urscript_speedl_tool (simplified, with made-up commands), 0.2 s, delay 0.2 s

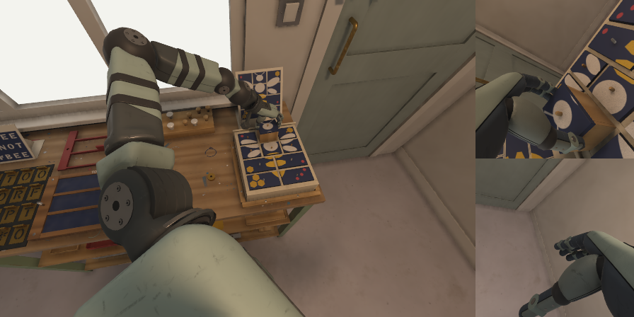R 519 356 -71, 0 100 0, 73 0 69, 81, tips 13 -10 103, 18 89 104, 3 90 105, -11 90 102. L 111 576 495, 6 99 8, -98 7 -16, 65, tips 12 -1 105, 19 -78 106, 5 -79 105, -8 -36 46. Base. Head 47 58. Camera 715, 0 85 52, 100 0 0

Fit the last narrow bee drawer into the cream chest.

right: speedl(in_tool([-0.002, -0.001, 0.000, 0.00, 0.00, 0.00]), a=5)
right: rq_move(0)
right: set_thumb([0.000, 0.000, 0.000])
right: set_index([0.000, 0.000, 0.000])
right: set_middle([0.000, 0.000, 0.000])
right: set_ring([0.000, 0.000, 0.000])
left: speedl(in_tool([0.001, -0.008, 0.025, -0.06, 0.08, 0.00]), a=5)
left: rq_move(98)
left: set_thumb([0.002, 0.005, 0.000])
left: set_index([0.000, 0.000, 0.000])
left: set_middle([0.000, 0.000, 0.000])
left: set_ring([0.000, 0.000, 0.000])
set_base([0.000, 0.000, 0.00])
set_head([0.00, 0.00])
